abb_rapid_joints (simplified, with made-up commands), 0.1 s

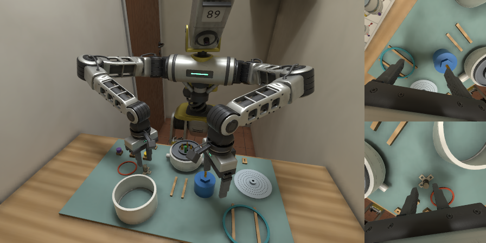R joints 104 40 -115 108 -85 71 7, 422 -163 76, 0 0 -100, 84 -53 0, 33. L joints 104 21 -109 75 -74 81 -10, 523 100 142, 0 0 -100, -87 -48 0, 92. Torso joints 392. Base. Camera 915 73 583, -83 -15 -53, -19 98 1
T_ROB_R: MoveAbsJ [103.9,40.0,-115.5,107.6,-84.6,71.4,6.6], v10, fine, tool0;
T_ROB_R: g_MoveTo 33.4;
T_ROB_L: MoveAbsJ [104.3,20.6,-108.5,74.9,-73.5,81.1,-10.1], v10, fine, tool0;
T_ROB_L: g_MoveTo 92.1;
Set_torso [392.3];
Set_base [0.0,0.0,0.0];

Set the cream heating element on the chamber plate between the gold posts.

T_ROB_R: MoveAbsJ [103.8,40.3,-116.3,107.1,-84.9,70.7,6.7], v60, fine, tool0;
Set_base [-0.1,0.0,0.0];
